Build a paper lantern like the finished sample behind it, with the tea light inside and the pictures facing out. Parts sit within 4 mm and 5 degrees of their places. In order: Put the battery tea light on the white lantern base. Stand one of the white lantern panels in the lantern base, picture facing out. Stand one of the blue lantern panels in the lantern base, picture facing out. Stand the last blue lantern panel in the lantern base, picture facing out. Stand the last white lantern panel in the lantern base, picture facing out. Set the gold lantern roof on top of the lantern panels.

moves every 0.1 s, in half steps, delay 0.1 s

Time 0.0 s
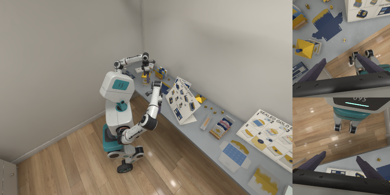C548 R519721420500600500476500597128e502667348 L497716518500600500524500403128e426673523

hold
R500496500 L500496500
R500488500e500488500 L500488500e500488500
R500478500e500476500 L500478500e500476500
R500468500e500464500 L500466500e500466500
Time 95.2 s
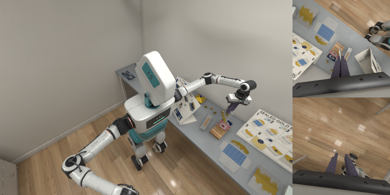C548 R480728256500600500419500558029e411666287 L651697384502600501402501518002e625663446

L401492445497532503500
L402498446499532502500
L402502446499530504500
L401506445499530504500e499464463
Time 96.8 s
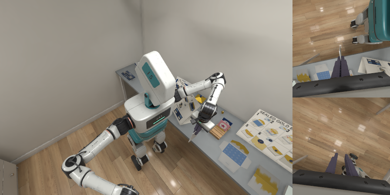C548 R480728256500600500419500558029e411666287 L582703347500600500444500583002e621638411

hold
B500500503
B500500509
B500500515
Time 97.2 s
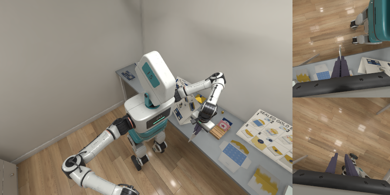C548 R480728256500600500419500558029e411666287 L582703347500600500443500582002e621638411

B500500521
B500500527
R503500500 B500500532
L501500501 B500500538
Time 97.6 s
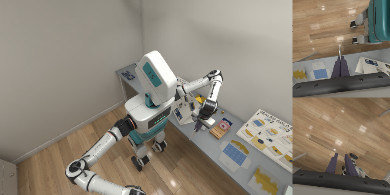C548 R490728255500600500415500552029e418666281 L585703353500600500438500578002e620638419

B500500543
B500500549
B500500554
B500500558
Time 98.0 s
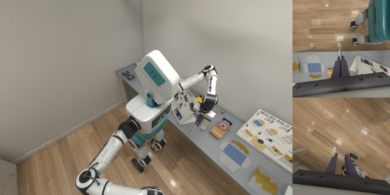C548 R509728255500600500408500540029e434666272 L590703365500600500428500569002e616639434

B500500562
B500500566
B500500570
B500500574
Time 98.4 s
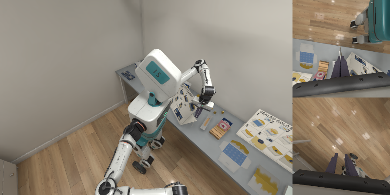C548 R536728260500600500402500521029e457666262 L594703383500600500416500554002e606639455

R501500502 B500500577
B500500579
B500500580
B500500582
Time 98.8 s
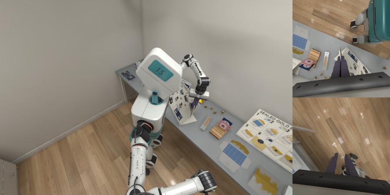C548 R566728273500600500400500498029e489665256 L593703406500600500405500532002e588639478

B500500584
L500500502 B500500585
B500500585
B500500584
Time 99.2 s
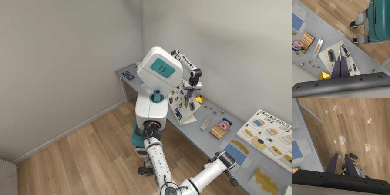C548 R594728294500600500404500472029e524665258 L587703430500600500400500507002e564639498

B500500584
B500500583
B500500582
B500500580
